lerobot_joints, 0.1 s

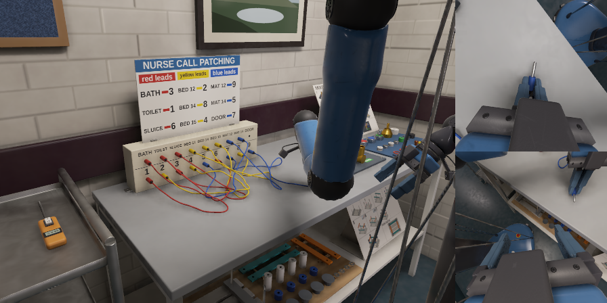R joints -24 -17 129 40 -94 -62, 284 34 882, -6 68 -73, 100 9 0, 94. L joints 6 1 105 14 -109 -100, 432 203 795, -3 -23 -97, -99 14 0, 13. Torso joints 656. Base. Camera -560 359 1269, 93 14 -35, 15 -99 0
{"right_j1.pos": -24.2, "right_j2.pos": -16.8, "right_j3.pos": 128.5, "right_j4.pos": 40.3, "right_j5.pos": -93.7, "right_j6.pos": -61.8, "right_grip.pos": 100, "left_j1.pos": 6.3, "left_j2.pos": 1.5, "left_j3.pos": 104.8, "left_j4.pos": 14.1, "left_j5.pos": -109.0, "left_j6.pos": -100.1, "left_grip.pos": 14, "t1.pos": 656.1, "forward.pos": 0.0, "left.pos": 0.0, "turn_left.pos": 0.0}

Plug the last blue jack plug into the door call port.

{"right_j1.pos": -24.2, "right_j2.pos": -16.8, "right_j3.pos": 128.5, "right_j4.pos": 40.3, "right_j5.pos": -93.8, "right_j6.pos": -61.8, "right_grip.pos": 100, "left_j1.pos": 6.3, "left_j2.pos": 1.6, "left_j3.pos": 104.7, "left_j4.pos": 14.1, "left_j5.pos": -109.0, "left_j6.pos": -100.1, "left_grip.pos": 0, "t1.pos": 656.0, "forward.pos": 0.1, "left.pos": 0.0, "turn_left.pos": 0.0}
